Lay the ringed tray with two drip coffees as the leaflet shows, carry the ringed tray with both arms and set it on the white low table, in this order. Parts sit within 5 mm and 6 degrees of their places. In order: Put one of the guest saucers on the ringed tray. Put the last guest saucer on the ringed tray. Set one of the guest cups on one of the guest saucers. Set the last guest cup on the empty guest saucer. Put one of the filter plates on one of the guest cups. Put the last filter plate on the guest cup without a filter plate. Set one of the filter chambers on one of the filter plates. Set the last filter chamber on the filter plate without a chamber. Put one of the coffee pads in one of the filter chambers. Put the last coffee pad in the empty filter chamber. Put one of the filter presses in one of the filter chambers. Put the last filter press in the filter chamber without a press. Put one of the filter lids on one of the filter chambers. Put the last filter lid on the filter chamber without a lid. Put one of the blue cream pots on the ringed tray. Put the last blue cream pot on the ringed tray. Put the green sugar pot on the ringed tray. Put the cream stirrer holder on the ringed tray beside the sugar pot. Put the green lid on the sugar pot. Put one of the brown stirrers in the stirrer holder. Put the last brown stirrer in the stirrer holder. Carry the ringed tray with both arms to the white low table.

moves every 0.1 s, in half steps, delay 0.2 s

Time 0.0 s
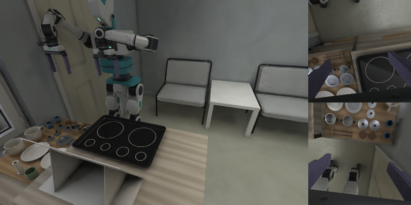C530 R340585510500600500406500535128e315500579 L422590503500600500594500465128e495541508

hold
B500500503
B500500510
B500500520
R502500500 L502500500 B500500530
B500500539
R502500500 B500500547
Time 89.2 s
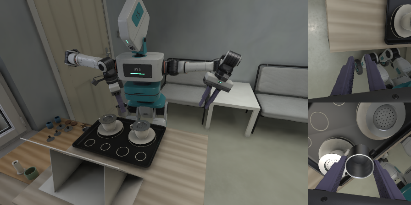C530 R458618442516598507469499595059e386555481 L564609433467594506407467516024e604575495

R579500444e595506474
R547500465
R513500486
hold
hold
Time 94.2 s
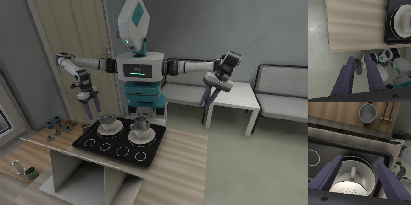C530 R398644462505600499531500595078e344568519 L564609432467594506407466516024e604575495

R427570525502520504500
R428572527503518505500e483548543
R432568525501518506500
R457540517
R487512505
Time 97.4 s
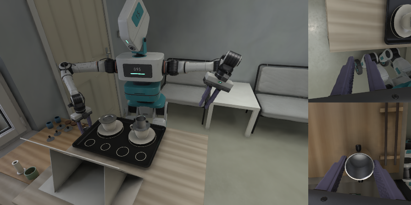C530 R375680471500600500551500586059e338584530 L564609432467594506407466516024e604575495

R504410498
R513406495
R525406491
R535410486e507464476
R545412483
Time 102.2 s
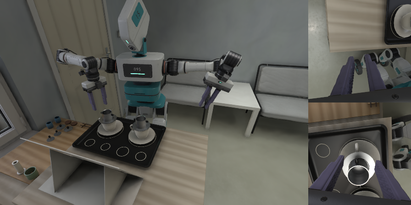C530 R411624458501600500558500582066e353559507 L564609433467594506407466516024e604575495

R421552547501514502500
R416554547501512502500
R418554546501512502500
R419552548500514500500
R418552546500514500500
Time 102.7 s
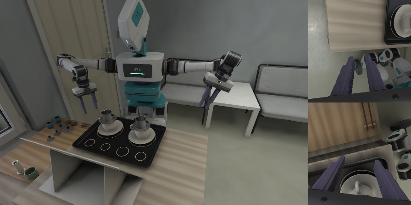C530 R389639472500600500568500574066e340572529 L564609433467594506407466516024e604575495

R418552546501512502500
R419552548501512502500
R419552548501512502500
R419554548501514502500
R420554545501514502500
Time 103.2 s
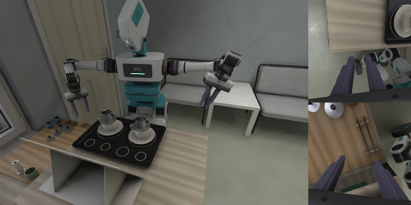C530 R366654485501600500576500565066e337586555 L564609433467594506407466516024e604575496

R420552545501514502500e517534566
R418552546501512502500
R418552546500512500500
R419552548501514502500
R425548543499512503500e515516533
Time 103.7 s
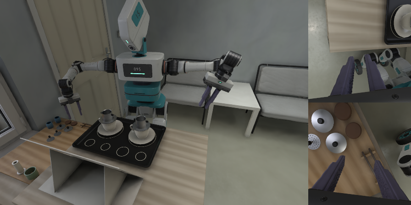C530 R343669498501600500584499555066e342594573 L564609433467594506407466516024e604574496

R455530526
R484508509501502502500
R497498499501502502500
hold
R500506500
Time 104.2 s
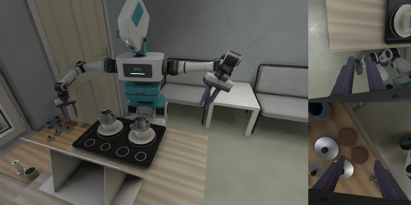C530 R333676504500600501587500550066e344596577 L564609433467594506407466516024e604575495

R502530499
R503554501
R501556502e491482484
R500548500e491478482
R500536500e492484486
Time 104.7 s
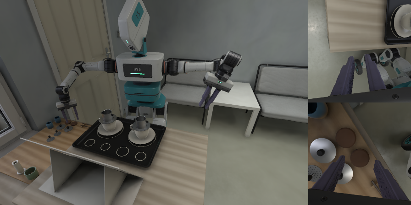C530 R333685504500600501587500550066e342593574 L564609432467594506407466516024e604574495

R500522500e495490491
R500510500
hold
hold
hold
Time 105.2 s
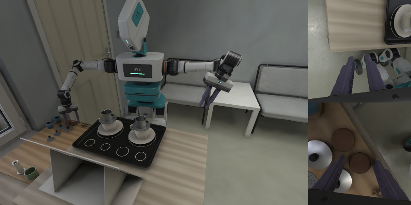C530 R333691504500600500587500549066e341591571 L564609433467594506407466516024e604575495

R500500500498500501460
R500500500498500501460
R500500500500500500460
hold
R500500500500500500460
R500500500500500500490
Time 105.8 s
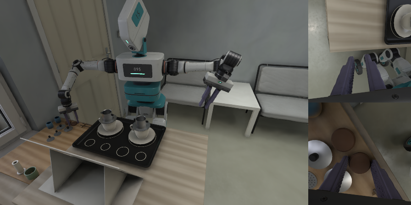C530 R333691504500600500587500550049e341591572 L564609433467594506407466516024e604575495

R500500500500500500490
R500500500500500500490
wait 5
R502472499
R507446496
R530438484
R555442468502498499500
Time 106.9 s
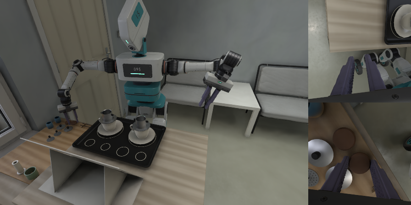C530 R334685504500600499587501550049e342591574 L564609433467594506407466516024e604575495

R567442460502496499500
R573442458502496499500
R573444458500496500500
R573444458499494498500
R573442458
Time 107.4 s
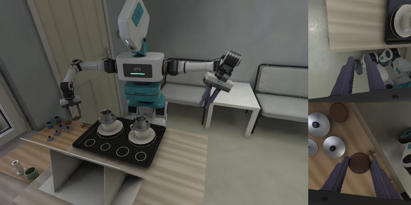C530 R352668493499600500585501552049e339589567 L564609433467594506407466516024e604575495

R575442457501496497500
R575444457502496499500
R573444458502496499500
R574442460499496498500e500462420 Le499500498
R573444458499496498500
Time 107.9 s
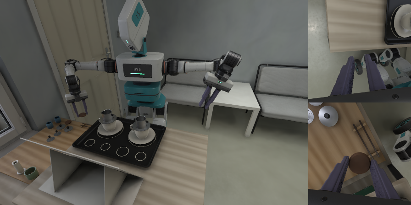C530 R372652482500600500583500555049e337584548 L564609433467594506407467516024e604575495

R572444457500496500500
R575444457502496499500
R575442457499494498500
R573442458e533454426
R573442458499496498500e539450429
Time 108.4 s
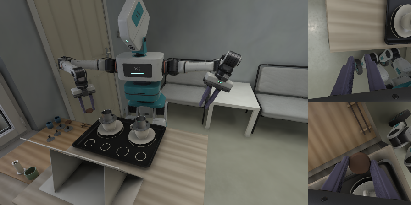C530 R393636470500600500581500559049e341572524 L564609432467594506407467516024e604575495

R573444458
R573444458500496500500
R575442457500494500500
R575442457499494498500
R568448461
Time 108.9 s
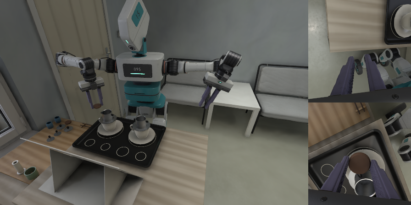C530 R413620458500600501578500562049e355559504 L564609433467594506407467516024e604575495

R540468476
R514490492
hold
hold
hold
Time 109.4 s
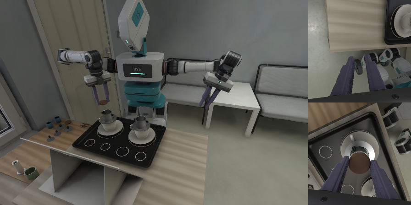C530 R423613453501600500578500563049e363555497 L564609433467594506407466516024e604575495

hold
R505522493e506500494
R513544486
R514548483
R511540487
R506530494
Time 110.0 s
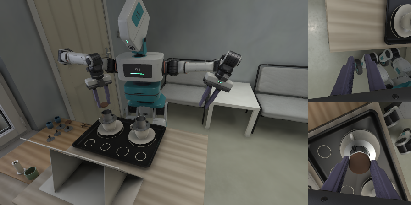C530 R425619451500600500578499563049e364557495 L564609433467594506407466516024e604575495

R502520499
R500514500
R500512500
R500508500
hold
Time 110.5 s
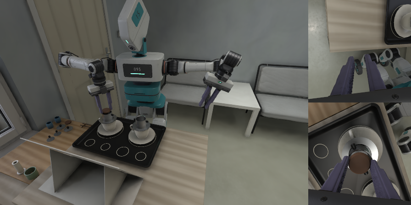C530 R426626450501600500578500563049e364559493 L564609433467594506407466516024e604575495

hold
R500500500501498502514
R500500500501498502513
R500500500500500500500
hold
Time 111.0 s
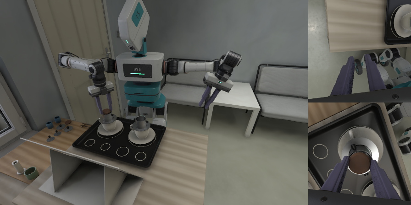C530 R426627450500600500577500564049e365559493 L564609433467594506407466516024e604575495

hold
hold
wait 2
R495472503500498500500
R481448508499494498500
R450460525496482497500
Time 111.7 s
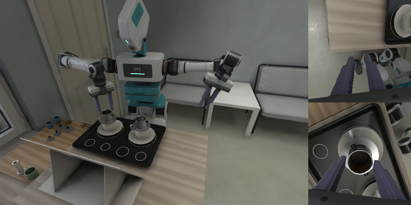C530 R426626450500600501577500564062e364559494 L564609433467594506407466516024e604575495

R420486541495472496500
R405498547495468496500e427528585
R403500548497466495504e434532592
R406500548497466495500e442538595
R406500548497466495500e452540596
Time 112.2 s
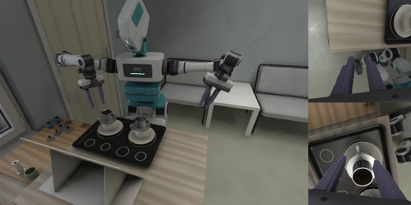C530 R407619459504600497561500579062e347564514 L564609433467594506407466516024e604575495

R406502548497466495500
R407508548499466494500
R411516546500466496500
R412524543500468496500
R416534543500468496500
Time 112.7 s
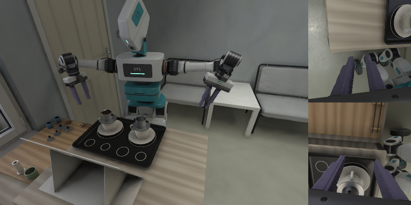C530 R381620472512599496532500595066e337576540 L564609433467594506407466516024e604575495

R420544541499466494500
R423554539501466493500
R426562540502466495500
R428568539502466495500
R430570538502466495500
